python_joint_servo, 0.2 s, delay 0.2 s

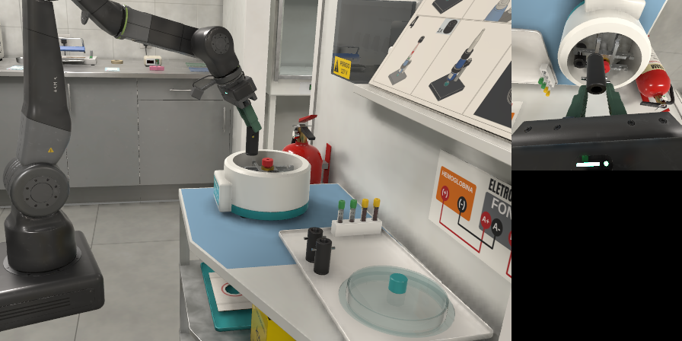R joints -5 14 91 -6 47 11, 565 -38 231, 49 -4 -87, 6 100 -1, 29. Torso joints 407. Base. Camera -16 -1128 532, 45 83 -32, 88 -46 5
arm.servo_j([-0.087, 0.239, 1.581, -0.108, 0.818, 0.195])
arm.gripper.move(0.029)
torso.move(0.407)
base.move(0.000, 0.000, 0.000)

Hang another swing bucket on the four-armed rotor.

arm.servo_j([-0.115, 0.271, 1.644, -0.001, 0.718, 0.002])
arm.gripper.move(0.021)
